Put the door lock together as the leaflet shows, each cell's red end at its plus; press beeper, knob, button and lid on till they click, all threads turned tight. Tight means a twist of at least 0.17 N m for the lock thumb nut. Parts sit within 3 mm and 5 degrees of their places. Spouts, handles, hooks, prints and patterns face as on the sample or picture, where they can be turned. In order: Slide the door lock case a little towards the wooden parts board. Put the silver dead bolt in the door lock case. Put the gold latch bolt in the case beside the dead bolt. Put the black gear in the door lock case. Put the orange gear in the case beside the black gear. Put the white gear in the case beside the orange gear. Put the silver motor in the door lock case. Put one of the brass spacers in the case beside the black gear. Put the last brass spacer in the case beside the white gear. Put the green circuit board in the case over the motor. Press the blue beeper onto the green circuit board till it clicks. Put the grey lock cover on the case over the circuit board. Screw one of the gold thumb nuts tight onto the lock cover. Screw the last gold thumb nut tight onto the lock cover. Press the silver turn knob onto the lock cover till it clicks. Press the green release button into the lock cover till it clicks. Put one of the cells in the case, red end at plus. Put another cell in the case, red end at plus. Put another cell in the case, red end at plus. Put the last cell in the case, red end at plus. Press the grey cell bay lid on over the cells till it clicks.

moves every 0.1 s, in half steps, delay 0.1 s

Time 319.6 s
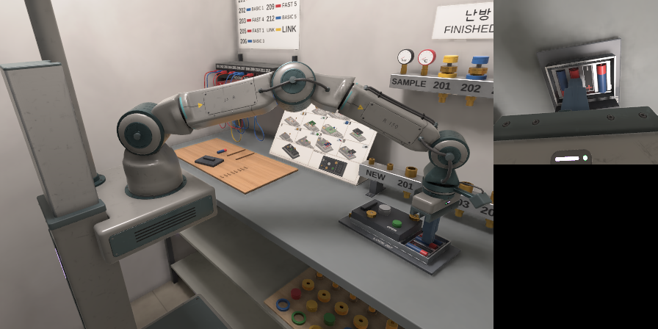C524 R606625401501600500414501449000e529537429

R497536501
R497540501
R497546501
R497550501
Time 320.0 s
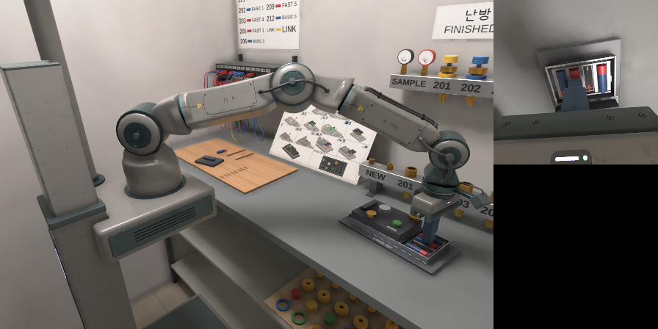C524 R606625401502600501414502449000e529537429

R504506499500500500500
hold
hold
hold
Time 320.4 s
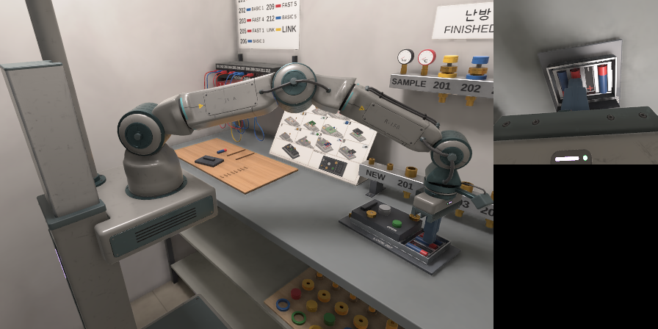C524 R607625401501600501414502449000e528537429

hold
hold
R499496502
R499488502
R500488500
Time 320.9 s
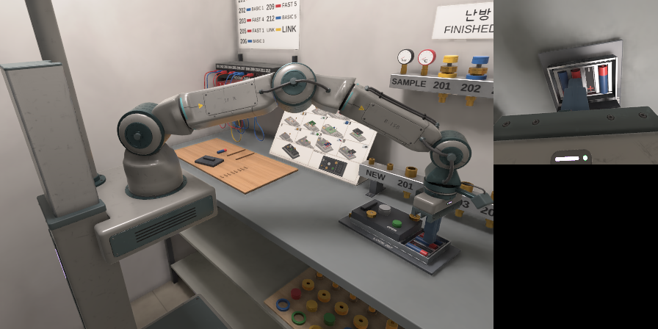C524 R607625401502600501414502449000e528536429

hold
hold
R500500500
R499494502500500500522
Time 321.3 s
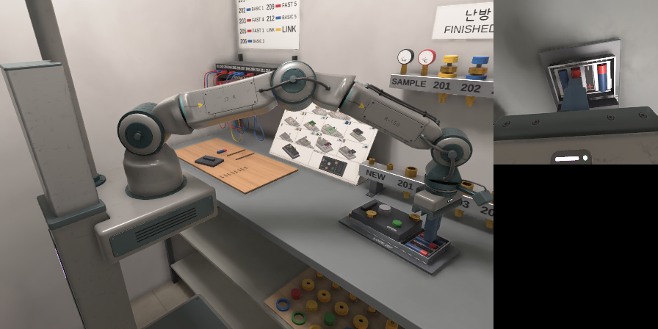C524 R607624401502600501414502449000e528536429

R500476500
R496458505500498500500
R476448528500492500500
R453448556500484500500
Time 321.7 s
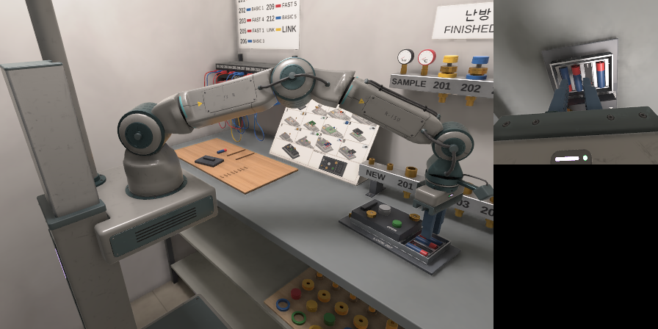C524 R606618402502600501414502448022e526529432

R435460578500478500500
R431474585499476502500
R429484584499474502500
R429486584499474502500
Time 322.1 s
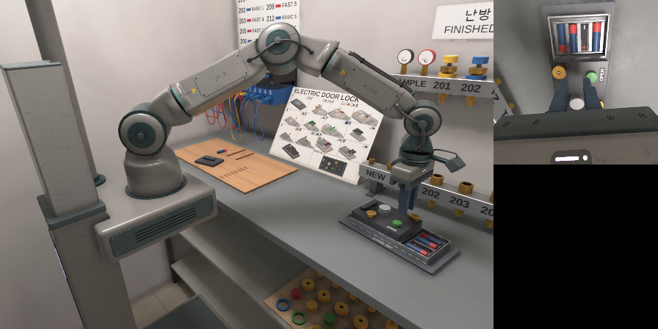C524 R595611416502600501422502437022e520514442

R426488586500476500500
R428492586500476500500
R428494586499474502500
R429496584499474502500
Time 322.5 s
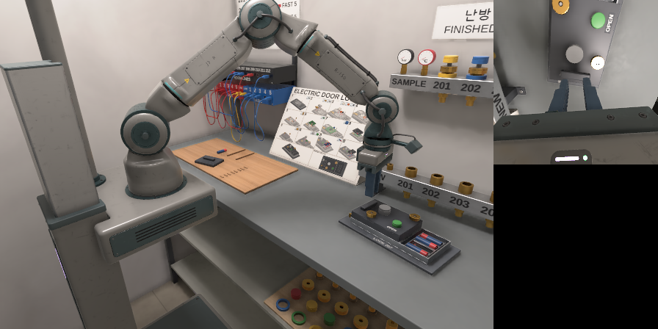C524 R578608436502600501437502423022e507497454

R428496586499474502500
R428496586502476501500
R429496584502476501500
R429498584499476502500
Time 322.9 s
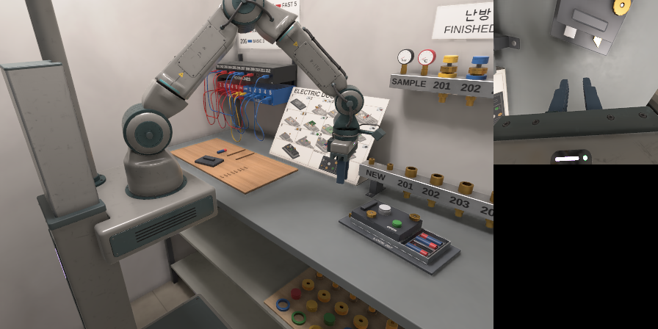C524 R565607452501600501450501413022e499491459

R428500586499474502500e454476540
R428500586500474500500e452478537
R429500584500474500500e455480530
R429502584499476502500
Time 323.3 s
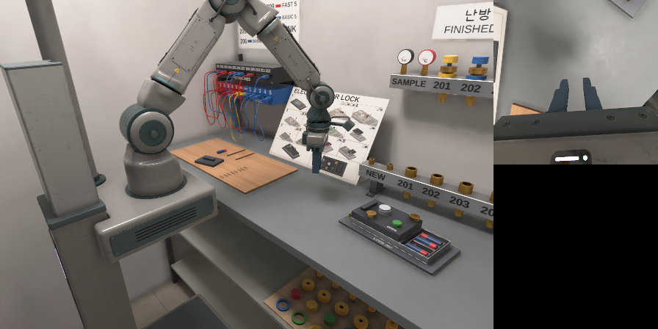C524 R549607473501600501469501405022e486484468

R431502585499476502500
R428502586500474500500
R428502586500474500500
R431502585502476501500
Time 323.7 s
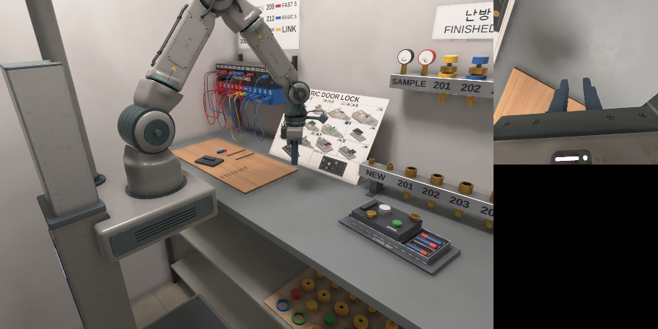C524 R534608491501600500487501401022e478482474

R431504585500476500500
R429504584500474500500
R428504586500474500500
R431506585500474500500
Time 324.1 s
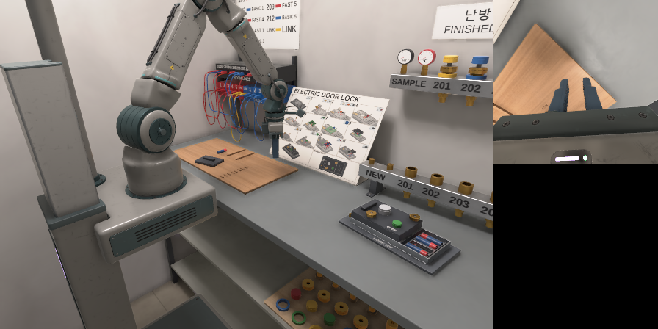C524 R519608509501600500506500400022e470481481

R431506585502476501500
R430508587501476503500
R429508584499474502500
R430508587500474500500
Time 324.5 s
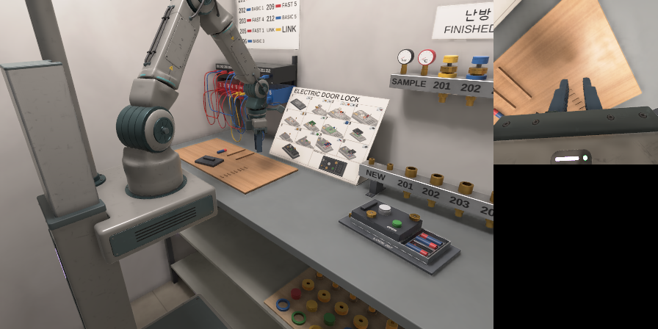C524 R504610527500600501524501403022e463484488

R428510586500476500500
R429512584500476500500
R431512585502474501500
R431512585502474501500
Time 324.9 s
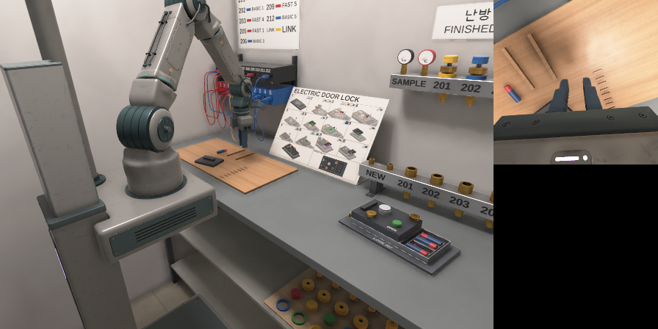C524 R489612546500600500541500409022e457488497

R432516583500476500500
R431520585500476500500
R434524582502476501500
R441526574502478501500
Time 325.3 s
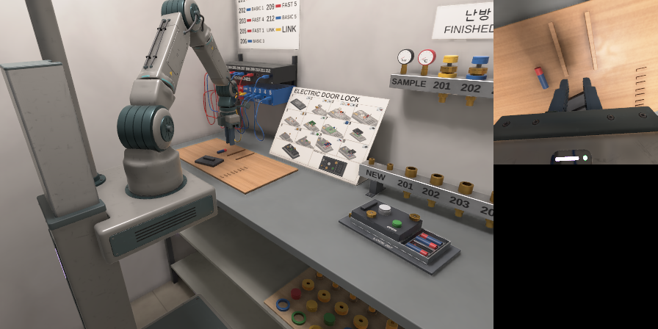C524 R476615561500600500555500417022e452494504

R456528551500484500500
R474526529500492500500
R492516512
R499504504502498501500
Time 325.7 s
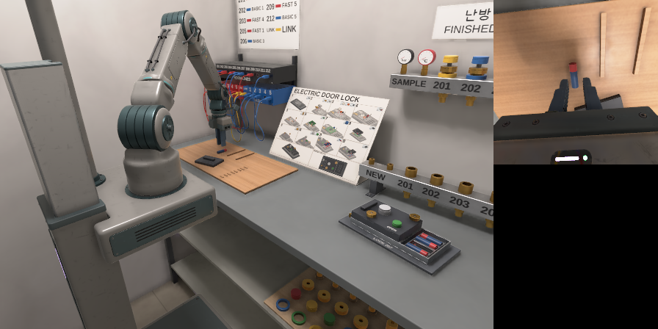C524 R466621573500600500565500424022e449501511

hold
hold
hold
hold
R503520499500502500500
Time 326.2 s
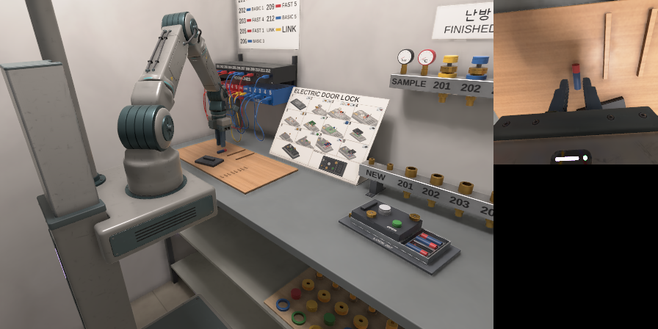C524 R466621573499600501565501424022e449502511

R503536499
R503538499
R500526500
R500512500
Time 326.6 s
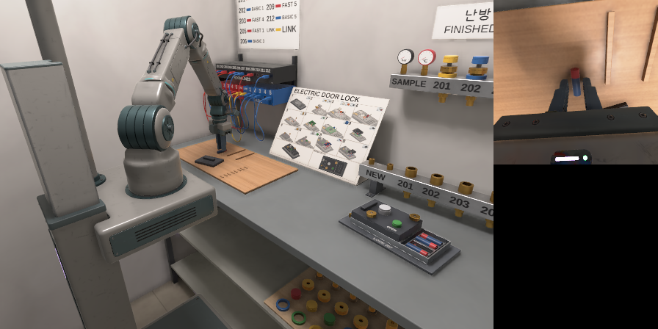C524 R467628573499600501565501424022e450506514

R500504500
hold
hold
R501500498500500500488
hold
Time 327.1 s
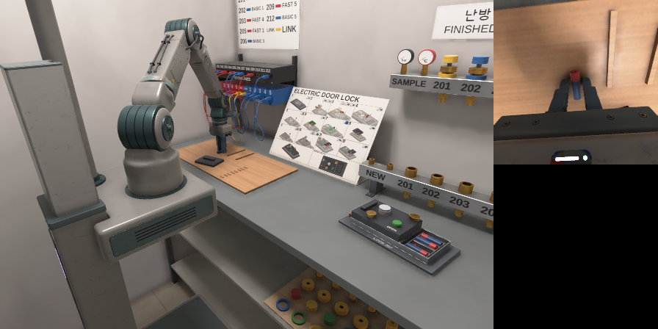C524 R467629573499600501565501424022e450506514

hold
hold
R503490497
R507474490500498500497
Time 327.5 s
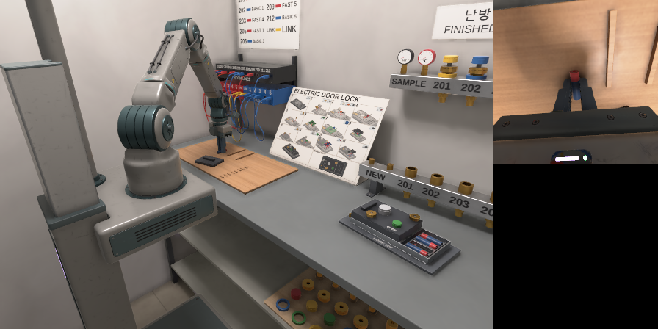C524 R467628573499600501565501424012e450506514

R525462468500492500497
R546458441500486500497
R561462421500482500500
R565468414500480500500
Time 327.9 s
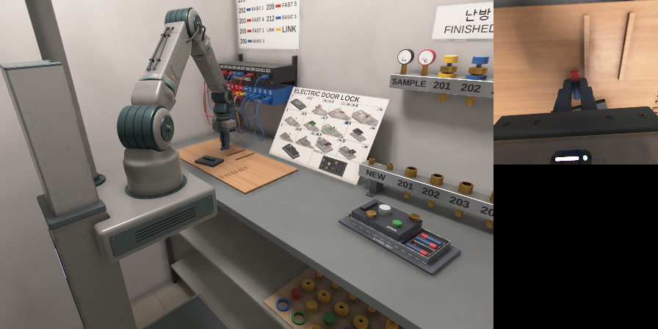C524 R475620562500600501571501430012e455496506

R567476414498478499500
R567480414498478499500
R568482412500478500500
R568484411500478500500
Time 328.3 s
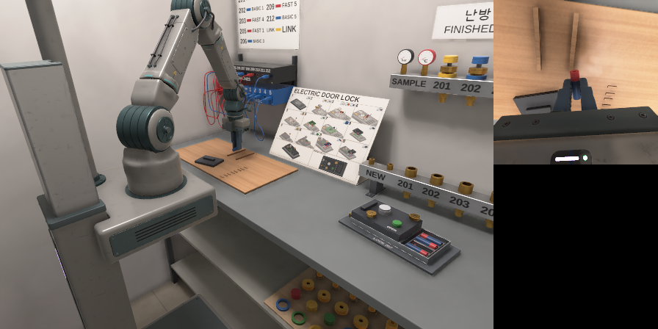C524 R489616544500600501581501442012e464488494

R568486411500480500500
R568486412498480499500
R568488412498480499500
R568488412500478500500
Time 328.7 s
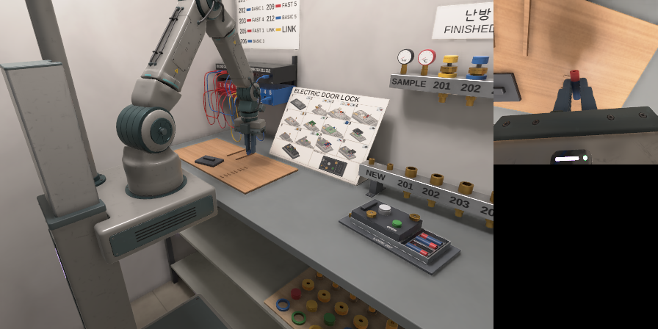C524 R504613525500600501589500455012e473483482

R568490411499478502500
R568490411500478500500
R568492412498480499500
R568492412498480499500
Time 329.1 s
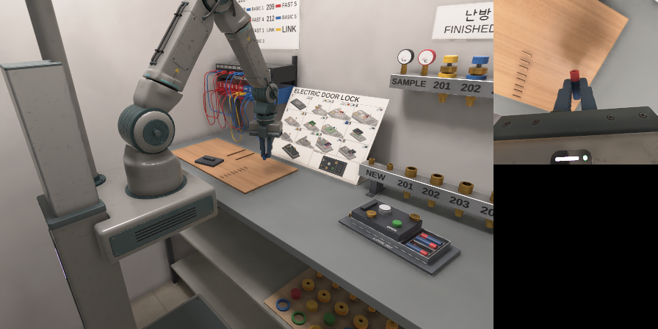C524 R516611508500600501595500468012e479482472

R570492413500478500500e528498450
R570492411500478500500
R570492413500478500500
R568494412500478500500
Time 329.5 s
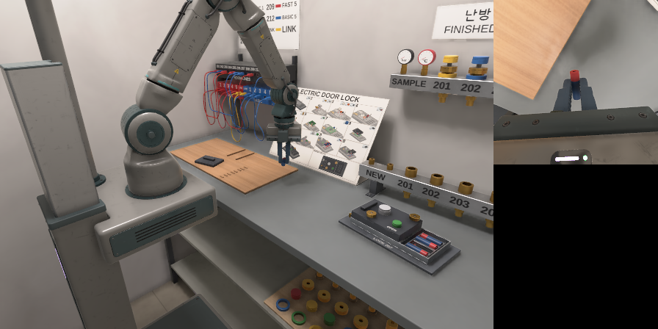C524 R533609488500600500599500485012e487481458

R568496411500480500500
R568496412498480499500
R570496413498478499500
R570498413500478500500
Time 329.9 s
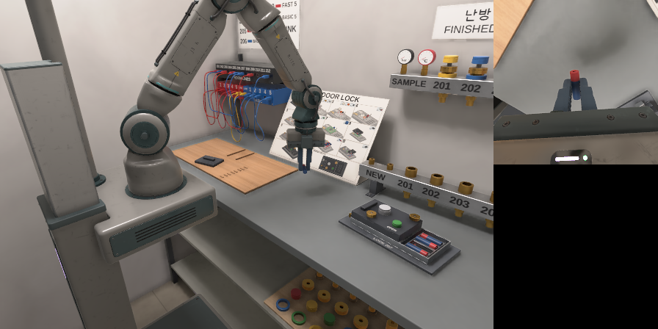C524 R547608469500600500600500501012e493483447

R570498411501478498500
R568498411501478498500
R568498412500480500500
R570500413500480500500
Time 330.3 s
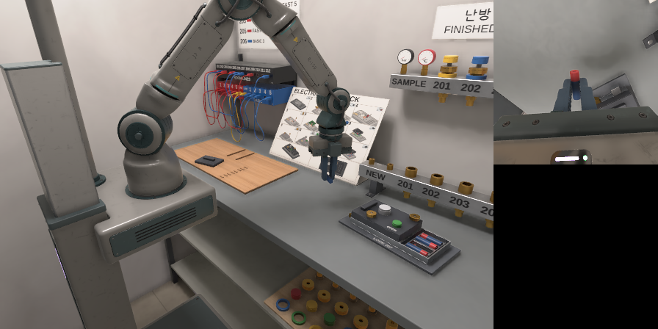C524 R562608450500600500599500516012e500488435

R570500413498478499500
R568500412498478499500
R570502413500478500500
R570504411501478498500
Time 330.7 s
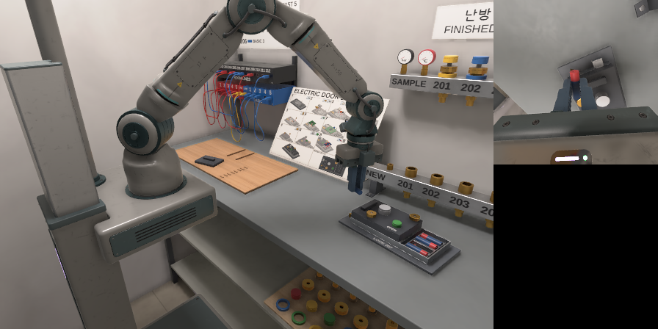C524 R574608434500600500595500530012e505493427

R570506411501480498500
R570506413500480500500
R570510413500478500500
R570514413498478499500
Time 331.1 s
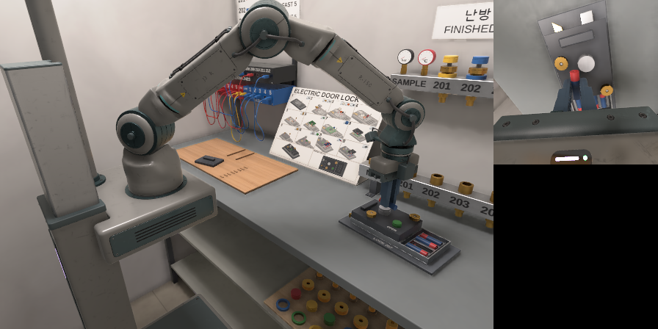C524 R589609415500600500590500544012e512504416

R563526421499482497500
R552544435501484498500
R535554457501490498500
R517550480
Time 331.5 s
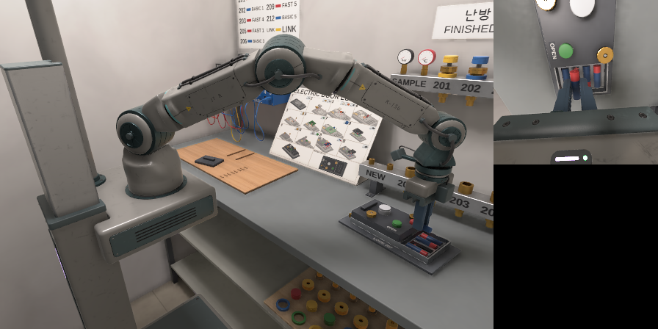C524 R601616399500600500583500556012e519521408

R503532497498498499500
R499514502
hold
hold
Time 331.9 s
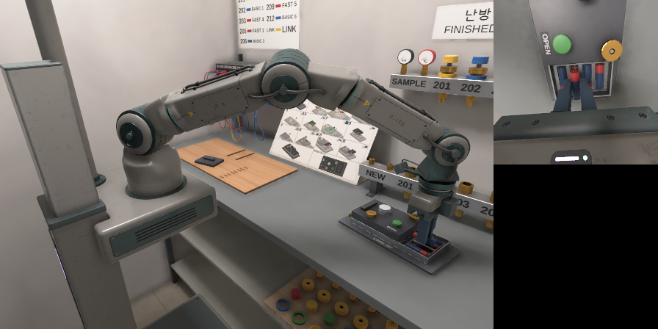C524 R602622398501600499582500557012e521528407

hold
R498500499
R498502499
R500506500500502500500
R500508500
